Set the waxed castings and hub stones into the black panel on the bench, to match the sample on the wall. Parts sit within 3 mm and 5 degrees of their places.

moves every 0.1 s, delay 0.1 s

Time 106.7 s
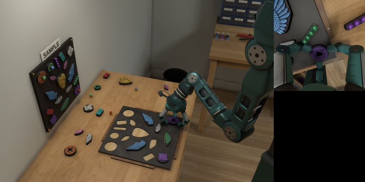C537 R546722485497600500595503530047t500468637i527516637m473516637e600684437

R500496500t500499502i501501501m499501501
R500492500t500498503i502501502m498501502
R500487500i502501502
R500484501i502501503m498501503
R500485500t500500499
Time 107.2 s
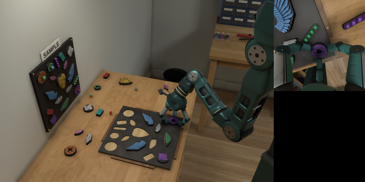C537 R546719485496600500595503530053t500465641i530517639m470517639e599684438

R500490500t500500499
hold
hold
hold
R500497506t500505495i496497495m504497495
R500495513500501500500
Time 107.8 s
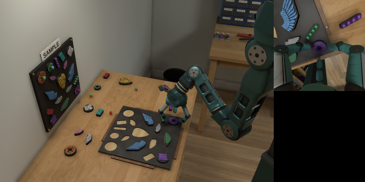C537 R546714485497600500595503530055t500465641i531518641m469518641e598684440

R499496526500503500500t500504497i496498497m504498497
R499499538499504499500t500501500i497498499m503498499
R499500552500506499500i496497500m505497500
R498500562500507499500t500501500m504498500
R498500566500507499500t500502500
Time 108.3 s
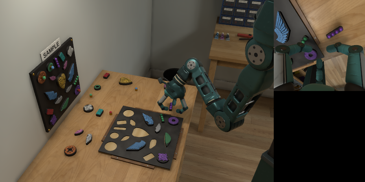C537 R545713500497600500597503524042t500470637i525514637m475514637e593682451

R498499567500507499500t500504500
R499499566501508499500t500503499i497498499m503498499
R499499566501508499500t500502500i499500500m500500499
R499501561501507499500m499500500
R498502555502506500500
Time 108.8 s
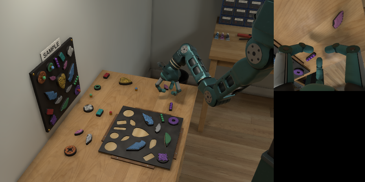C537 R544713534499600499599501511034t500474636i522512636m479512636e585671477

R499507542502505500500
R499512528
R500513514501501500500
R499510505
R500506500
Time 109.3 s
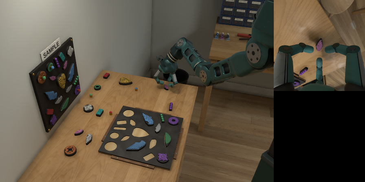C537 R543717553500600500600500504035t500474637i522513637m477513636e582659491

hold
hold
hold
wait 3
R499507499
R499513499
